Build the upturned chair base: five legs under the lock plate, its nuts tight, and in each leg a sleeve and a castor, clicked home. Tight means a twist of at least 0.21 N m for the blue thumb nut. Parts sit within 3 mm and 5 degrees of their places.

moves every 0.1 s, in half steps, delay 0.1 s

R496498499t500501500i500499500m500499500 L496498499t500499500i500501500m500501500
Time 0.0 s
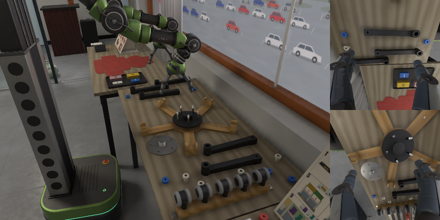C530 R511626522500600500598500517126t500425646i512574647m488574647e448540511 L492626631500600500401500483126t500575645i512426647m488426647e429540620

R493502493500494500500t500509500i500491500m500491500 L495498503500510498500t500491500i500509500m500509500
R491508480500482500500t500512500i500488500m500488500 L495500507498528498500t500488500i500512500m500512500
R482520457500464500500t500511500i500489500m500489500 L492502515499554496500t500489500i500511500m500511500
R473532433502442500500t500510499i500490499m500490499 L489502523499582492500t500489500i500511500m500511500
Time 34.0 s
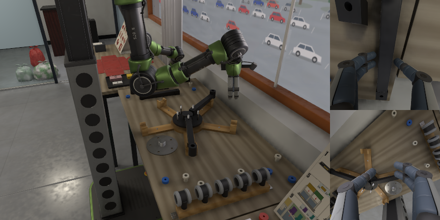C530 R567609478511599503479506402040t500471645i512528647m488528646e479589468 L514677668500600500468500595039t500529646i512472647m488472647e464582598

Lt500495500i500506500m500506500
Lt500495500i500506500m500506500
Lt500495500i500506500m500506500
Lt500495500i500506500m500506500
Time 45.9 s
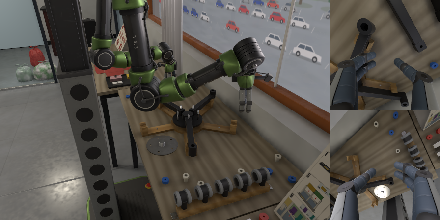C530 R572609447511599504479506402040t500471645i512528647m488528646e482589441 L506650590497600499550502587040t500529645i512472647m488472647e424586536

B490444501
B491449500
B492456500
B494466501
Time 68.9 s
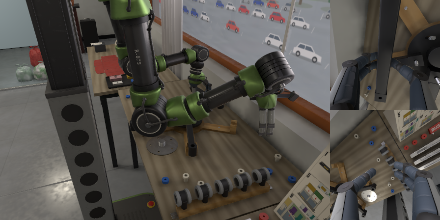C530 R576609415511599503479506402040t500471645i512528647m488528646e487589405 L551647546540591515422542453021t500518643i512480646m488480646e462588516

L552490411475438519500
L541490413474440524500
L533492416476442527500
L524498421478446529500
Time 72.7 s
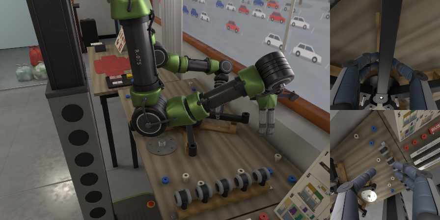C530 R576609415511599503479506402040t500471645i512528647m488528646e487589405 L564661518502600497468498405021t500520645i512481646m488481645e487580519

L498536500
L498524500
hold
hold
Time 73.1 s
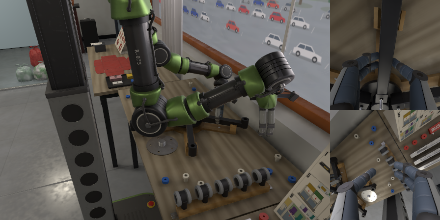C530 R576609415511599503479506402040t500471645i512528647m488528646e487589405 L564667518502600498468498405021t500520645i512481646m488481645e490578519

hold
L496502499t500475489i500522491m500521492
Lt500491497i500508498m500507498
Lt500501500i500499500m500499500
Lt500502500i500498500m500498500
Lt500503500i500497500m500497500
Lt500504500i500496500m500497500
Lt500506500i500494500m500494500
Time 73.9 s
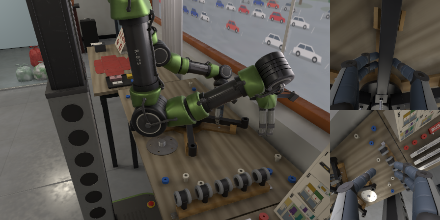C530 R576609415511599504479506402040t500471645i512528647m488528646e487589405 L564667517502600498468498405027t500523645i512479646m488478645e490578519

Lm500495501
hold
hold
L500494502
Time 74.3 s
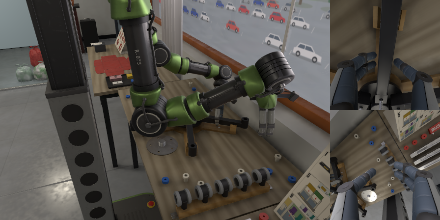C530 R576609415511599504479506402040t500471645i512528647m488528646e487589405 L564668517502600498468498405038t500528645i512473646m488473646e490578519

L500476502m500499500
L496454499
L483432493
L464424485500502500500
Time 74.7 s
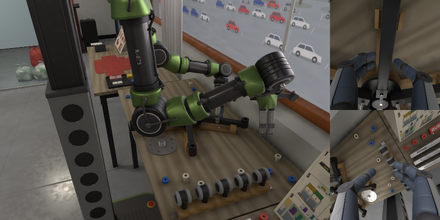C530 R576609415511599503479506402040t500471645i512528647m488528646e487589405 L564663517502600498468498405039t500529645i512473646m488472646e489579519

L428434467500506502500
L394454452502508502500
L367474440502510502500
L352490436502512500500
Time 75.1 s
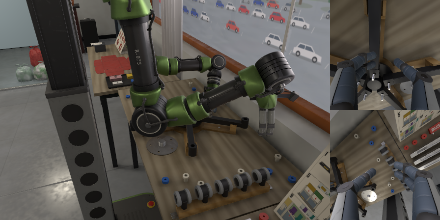C530 R576609415511599504479506402040t500471645i512528647m488528646e487589405 L551653512502600498465499406039t500529645i512473646m488472646e475585516

L346504435502512500500
L344514437502510502500
L345522441502508502500
L347528443500508502500
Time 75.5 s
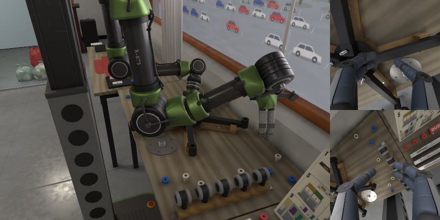C530 R576609415511599504479506402040t500471645i512528647m488528646e487589405 L525653500501600500459500409039t500529645i512473646m488472646e449589511

L350536446500508502500
L360538449500508502500
L385532459
L415524471500504500500
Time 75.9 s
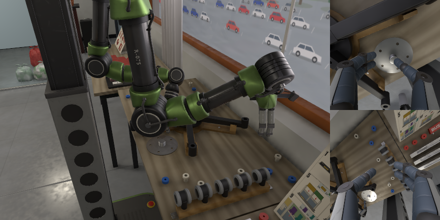C530 R576609415511599504479506402040t500471645i512528647m488528646e487589405 L500659490501600500455501411039t500529645i512473646m488472646e426586512

L452514485
hold
L494502497
hold
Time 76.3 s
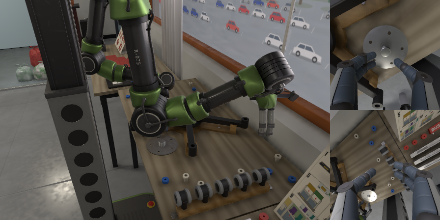C530 R576609415511599503479506402040t500471645i512528647m488528646e487589405 L492662488501600500454501411039t500529645i512473646m488472646e417584515

hold
hold
L498516500t500504500i500496500m500497500
L498534500498502502500
L498556500
